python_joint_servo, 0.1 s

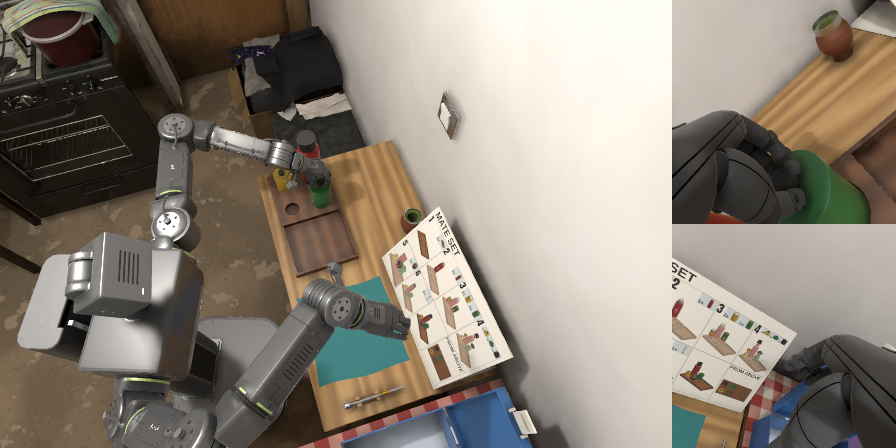R joints 137 14 -115 80 -76 70 -119, 569 -13 414, 0 0 -100, 100 0 0, 81, tips 13 -10 103, 18 89 104, 3 90 105, -11 90 102, -24 88 86. L joints 92 107 -101 120 62 -52 42, 397 492 133, 0 -1 -100, -95 -32 0, 11, tips 13 -28 103, 20 -51 105, 3 -54 105, -8 -36 47, -18 -35 43. Torso joints 679. Base. Camera 521 -228 1300, -5 44 -90, 100 3 -4
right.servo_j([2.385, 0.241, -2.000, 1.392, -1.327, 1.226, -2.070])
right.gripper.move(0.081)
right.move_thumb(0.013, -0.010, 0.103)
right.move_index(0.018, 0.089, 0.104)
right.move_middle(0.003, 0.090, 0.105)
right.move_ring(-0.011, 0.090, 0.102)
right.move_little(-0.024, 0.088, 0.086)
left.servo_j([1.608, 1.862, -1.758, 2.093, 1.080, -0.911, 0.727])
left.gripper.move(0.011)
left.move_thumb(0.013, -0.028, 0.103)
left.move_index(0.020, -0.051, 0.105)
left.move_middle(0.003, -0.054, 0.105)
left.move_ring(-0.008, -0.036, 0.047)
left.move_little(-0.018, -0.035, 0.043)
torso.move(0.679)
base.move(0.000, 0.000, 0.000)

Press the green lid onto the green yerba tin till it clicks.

right.servo_j([2.386, 0.245, -2.000, 1.397, -1.329, 1.225, -2.067])
left.servo_j([1.611, 1.863, -1.747, 2.098, 1.085, -0.922, 0.724])
left.gripper.move(0.000)
left.move_thumb(0.015, -0.046, 0.097)
left.move_index(0.018, -0.042, 0.102)
left.move_middle(0.004, -0.044, 0.101)
left.move_ring(-0.008, -0.037, 0.046)
left.move_little(-0.018, -0.034, 0.043)
